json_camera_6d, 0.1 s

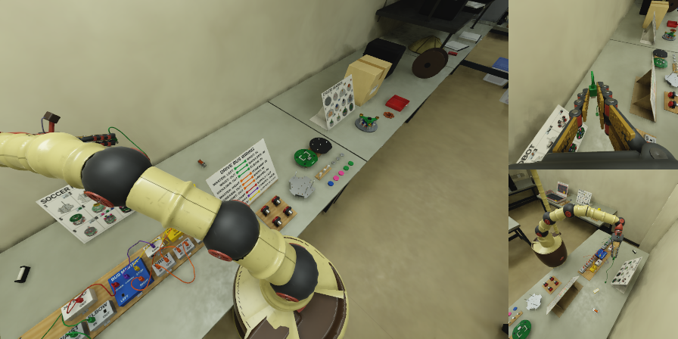R -556 -117 744, 29 -24 93, 93 28 -22, 15. Base. Camera 1075, 0 -61 -80
{"arm": {"position": [-0.556, -0.117, 0.744], "rotation": [0.210, -0.930, -0.302, 0.935, 0.282, -0.216], "gripper": 0.015}, "base": [0.000, 0.000, 0.000]}

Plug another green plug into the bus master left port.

{"arm": {"position": [-0.557, -0.115, 0.744], "rotation": [0.209, -0.929, -0.305, 0.935, 0.281, -0.217], "gripper": 0.000}, "base": [0.000, 0.017, 0.000]}
